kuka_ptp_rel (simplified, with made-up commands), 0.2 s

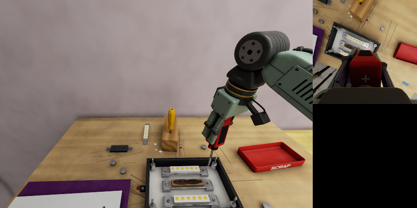R joints 92 108 -55 109 120 -103 4, 583 -186 231, 18 9 -98, 42 -91 0, 41. Torso joints 616. Base. Camera 247 -1 513, 88 -1 -48, -1 -100 0

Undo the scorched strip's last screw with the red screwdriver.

PTP_REL {A1 -5.80, A2 2.56, A3 -4.34, A4 -5.49, A5 -2.78, A6 1.86, A7 3.39}
GRIP(29.8)
